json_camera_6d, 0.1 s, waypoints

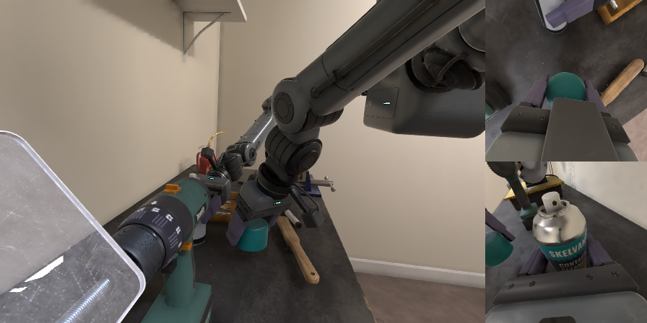R -120 116 612, -39 47 -79, -92 -14 37, 69. L 12 139 533, -32 78 54, 80 -9 60, 67. Camera 324, 5 -98 -21
{"right": {"position": [-0.120, 0.116, 0.612], "rotation": [-0.068, -0.871, -0.486, -0.918, -0.135, 0.372], "gripper": 0.069}, "left": {"position": [0.012, 0.139, 0.533], "rotation": [-0.511, -0.625, 0.590, 0.798, -0.090, 0.596], "gripper": 0.067}}

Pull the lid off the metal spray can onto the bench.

{"right": {"position": [-0.120, 0.116, 0.612], "rotation": [-0.073, -0.871, -0.486, -0.920, -0.130, 0.371], "gripper": 0.059}, "left": {"position": [0.011, 0.180, 0.541], "rotation": [-0.515, -0.621, 0.591, 0.797, -0.092, 0.597], "gripper": 0.057}}
